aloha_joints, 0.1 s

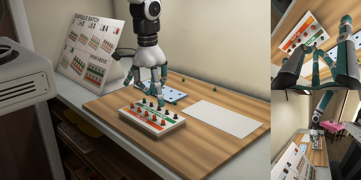R joints -2 32 122 0 26 7, 494 14 92, 0 0 -100, 99 -10 0, 8, tips 0 -11 147, 98 -32 141, 8 10 146, -7 9 147, -100 -32 140. Torso joints 807. Base. Camera 2 -589 451, 53 74 -41, 79 -61 -8
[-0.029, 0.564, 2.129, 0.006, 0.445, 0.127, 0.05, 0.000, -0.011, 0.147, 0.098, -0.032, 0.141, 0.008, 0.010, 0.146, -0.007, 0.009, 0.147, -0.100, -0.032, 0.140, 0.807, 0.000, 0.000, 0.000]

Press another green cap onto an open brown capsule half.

[-0.027, 0.561, 2.136, 0.006, 0.442, 0.035, 0.00, 0.000, -0.003, 0.142, 0.100, -0.033, 0.140, 0.002, 0.004, 0.142, -0.003, 0.002, 0.143, -0.100, -0.033, 0.140, 0.807, 0.000, 0.000, 0.000]
